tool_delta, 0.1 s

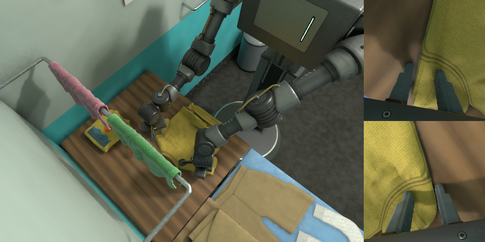R -148 1107 506, 4 100 2, -94 4 -33, 32. L 66 1106 314, 1 100 4, 25 -4 97, 32. Base. Camera 1882, -2 89 46, 100 2 0

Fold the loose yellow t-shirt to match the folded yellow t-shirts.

R500500503500500500500 L500500503500500500500
